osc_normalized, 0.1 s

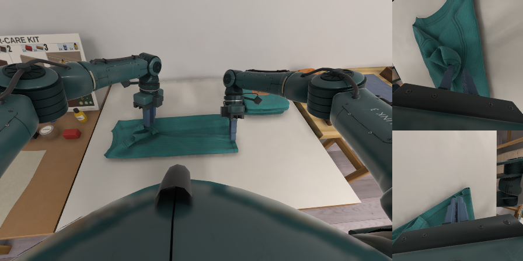R 452 -180 806, -65 5 -76, -76 4 65, 3. L 535 130 834, -29 18 -94, 81 -47 -35, 22. Base. Head -6 52. Camera 104 -7 1301, 62 -6 -78, -10 -100 0

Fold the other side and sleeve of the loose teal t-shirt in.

[0.000, 0.000, 0.000, 0.000, 0.000, 0.000, 0.92, 0.003, 0.000, 0.026, -0.025, -0.047, 0.024, 0.60, 0.000, 0.000, 0.000, 0.000, 0.000]
